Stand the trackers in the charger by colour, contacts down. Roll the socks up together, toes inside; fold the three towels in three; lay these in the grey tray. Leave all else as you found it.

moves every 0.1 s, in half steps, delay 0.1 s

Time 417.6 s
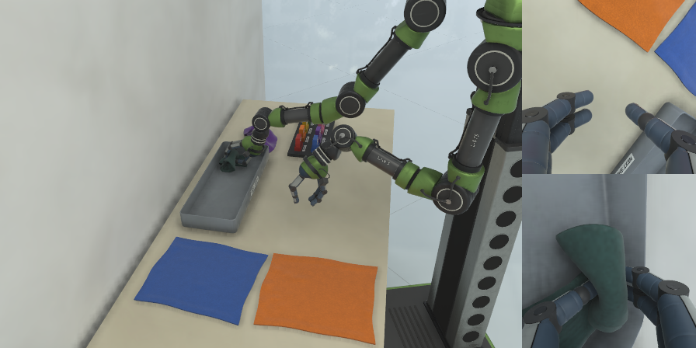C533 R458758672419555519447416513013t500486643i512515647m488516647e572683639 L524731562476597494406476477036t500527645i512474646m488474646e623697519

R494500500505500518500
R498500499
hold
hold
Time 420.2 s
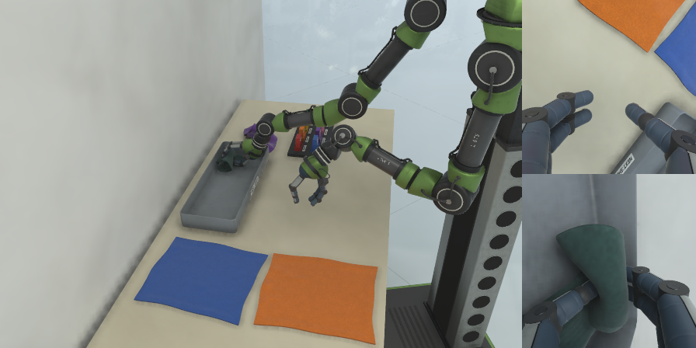C533 R455758672413544521457410510012t500486643i512515647m488516647e573684638 L525731562476597495406476477036t500527645i512474646m488474646e623697520

hold
R503498499500500500500
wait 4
Rt500504499i500494497m500494497
R503500497499498497500t500495501i500503499m500502499
R505498497498498493500t500487502i500511500m500510500
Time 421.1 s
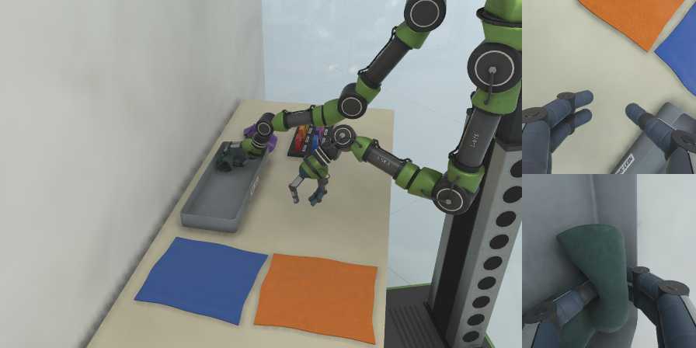C533 R455758672413545521456411511012t500486643i512515647m488516647e573684638 L524731562476597494406476477036t500527645i512474646m488474646e623697520

R505494497497498489500t500485502i500513500m500512500
R505492497496500486500t500486501i500512500m500512500
R504492499497500484500t500488501i500506500m500506500
R504494499498500487500t500491501i500502500m500502500
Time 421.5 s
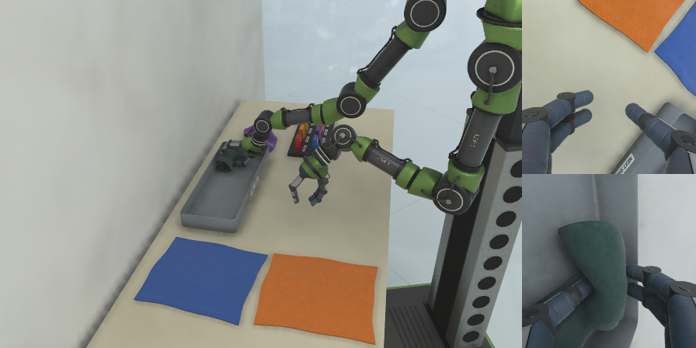C533 R456757672416550519451413511037t500474645i512528647m488527647e572683639 L525731562476597494406476477036t500527645i512474646m488474646e623697520

R504496499499500491500t500492501i500499500
R505498497498500493500t500494500
hold
hold
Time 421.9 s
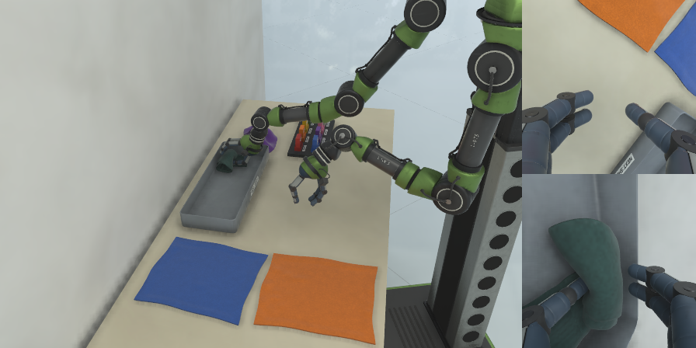C533 R456756672419555519446417513044t500469645i512529647m488529647e570682639 L524731562476597494406476477036t500527645i512474646m488474646e623697520

R503500499500500500500
hold
Rt500497501
hold
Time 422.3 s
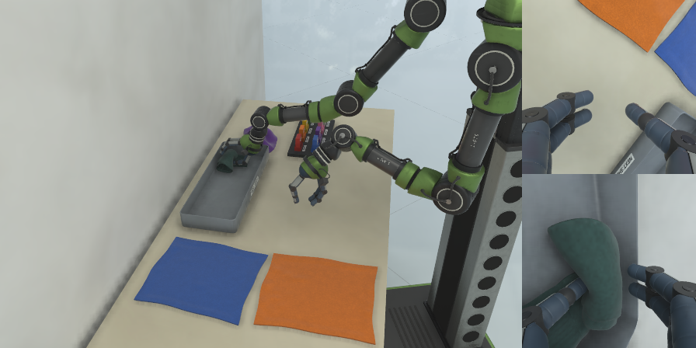C533 R456756672419556519446417513044t500468645i512529647m488529647e570682639 L524731562476597494406476477036t500527645i512474646m488474646e623697520

Rt500498501
hold
Rt500498501
Rt500499501
R505500497501500498500
R509500497499500496500
R517496493497500489500
R530490491496500480500t500498500
R537478489494500473500
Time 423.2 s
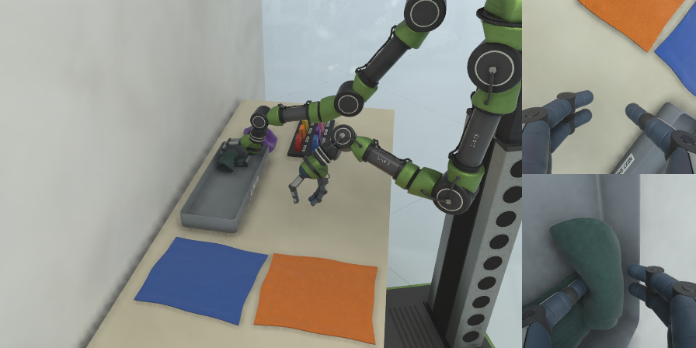C533 R457757672421558518444419513043t500470646i512529647m488529647e570682639 L524731562476597494406476477036t500527645i512474646m488474646e623697520

R535460490493500468500
R523444493494500473500t500501500
R509436497496500480500
R495444503497500491500
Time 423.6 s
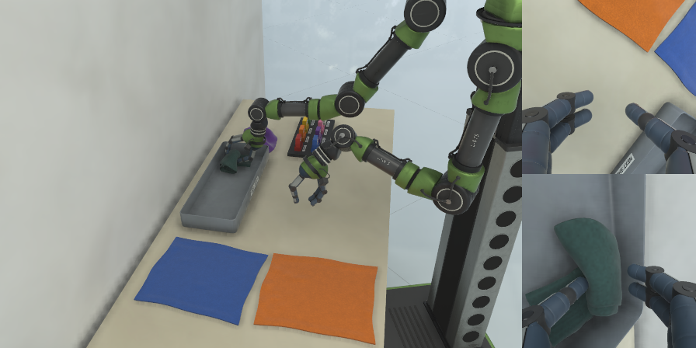C533 R463752670431570516432429516044t500468646i512529647m488529647e570682639 L524731562476597494406476477036t500527645i512474646m488474646e623697519

R480458508500500500500
R474470510500500506500
R472480508502500507500
R479488506502500507500
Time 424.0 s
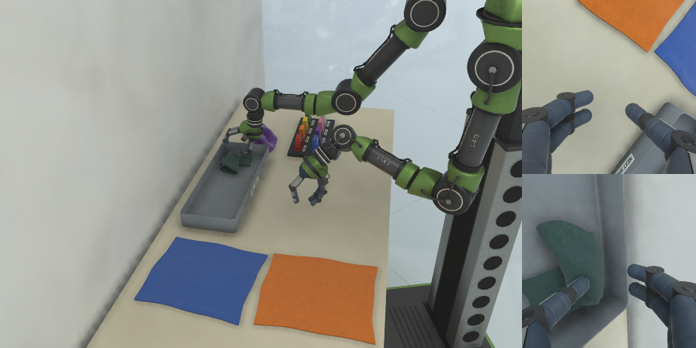C533 R460745671433572515429431516043t500469646i512529647m488529647e567680640 L524731562476597494406476477036t500527645i512474646m488474646e623697519

R484492503502500507500
hold
R497496501
R500496500
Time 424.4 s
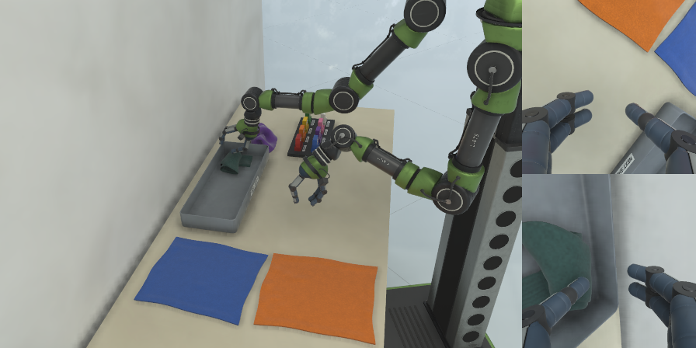C533 R457743672430570516432428516043t500469646i512529647m488529647e566679641 L524731562476597494406476477036t500527645i512474646m488474646e623697519

hold
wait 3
R503500499t500506500i500495500m500494500
R502502501
R499508504t500506500i500495500m500494500
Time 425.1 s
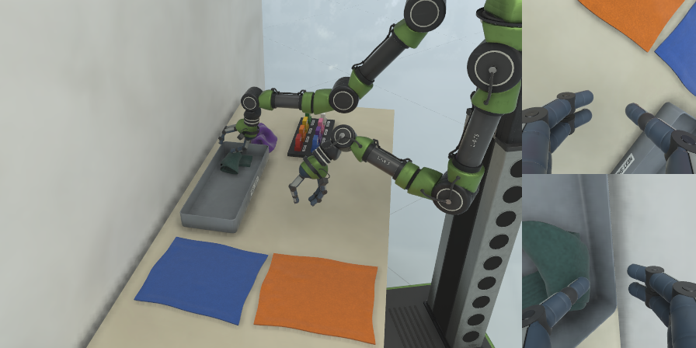C533 R457743673430570516432428516041t500470646i512528647m488528647e566679641 L524731562476597494406476477036t500527645i512474646m488474646e623697519

R496512507501500498500t500506500i500495500m500494500
R495518509t500506500i500495500m500494500
R494522511t500506500i500495500m500494500
R498526508501500498500t500506500i500495500m500494500
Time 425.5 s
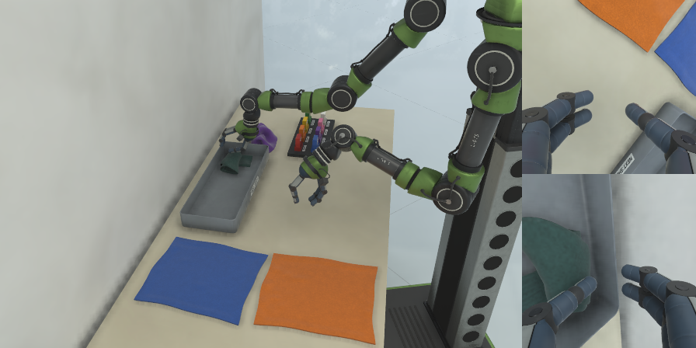C533 R456746674430570516432429516026t500478646i512522647m488521647e564677642 L524731562476597494406476477036t500527645i512474646m488474646e623697519

R501526504t500506500i500495500m500494500
R501524503499500497500t500506500i500495500m500494500
R504522501t500506500i500495500m500494500
R504520501i500495500
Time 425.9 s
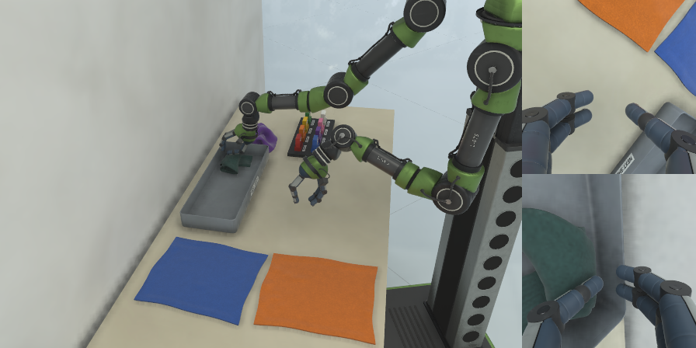C533 R455750675431571516431429516012t500486646i512516647m488514647e561675643 L524731562476597494406476477036t500527645i512474646m488474646e623697519

R504518499501500498500t500502499i500499499m500499499
R503514499i500496500m500499500
R503512497i500497500
R503508497m500499500
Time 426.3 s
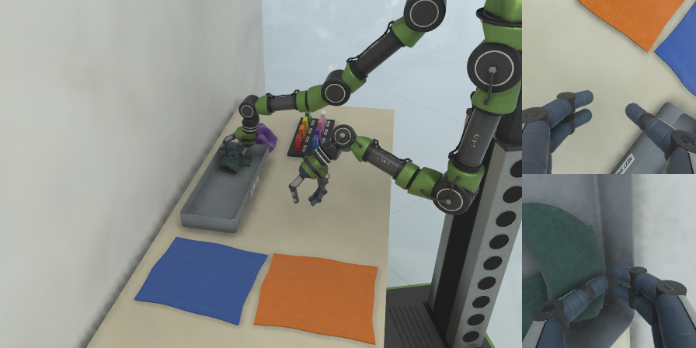C533 R455754675432572516430430516004t500490645i512512646m488510646e559673644 L524731562476597494406476477036t500527645i512474646m488474646e623697519

R503504499i500499500
R503500499t500499501
hold
hold
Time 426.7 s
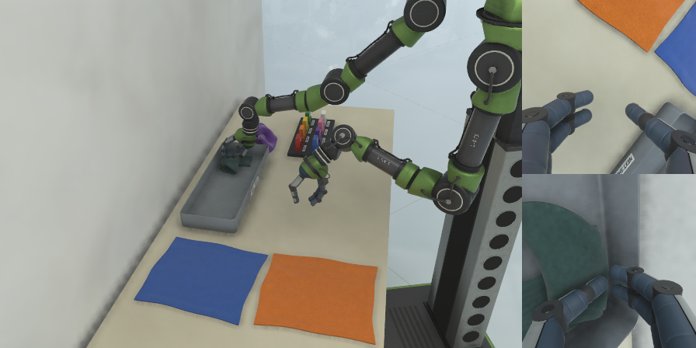C533 R455755675432572516430430516003t500490645i512510647m488510647e558672644 L524731562476597494406476477036t500527645i512474646m488474646e623697519

R507498498499502497500
R512498495497502495500
R521498494497502489500
R530500491497500484500
R539498489496500480500
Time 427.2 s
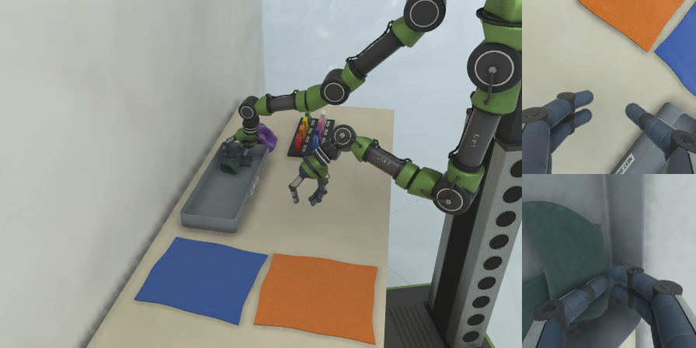C533 R457755675435575516428433517003t500490645i512510647m488510647e558672644 L524731562476597494406476477036t500527645i512474646m488474646e623697519

R546498488495500477500
R549496486493500475500t500498500
R549496486493500475500
R546496488493500475500
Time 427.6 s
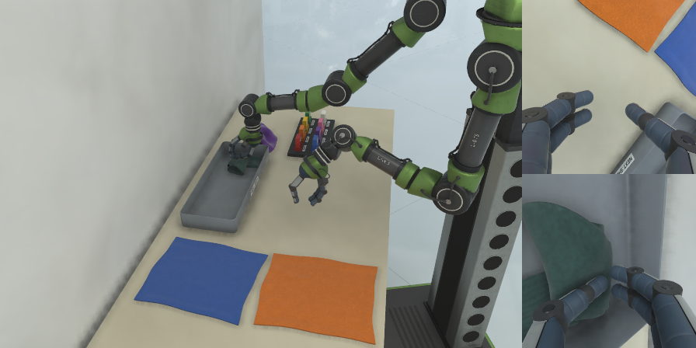C533 R465756673445583513420444519003t500490645i512510647m488510647e560674643 L524731562476597494406476477036t500527645i512474646m488474646e623697519

R544496489495500477500
R537496491495500482500t500499501
R530498493498500487500
R521498494499500491500
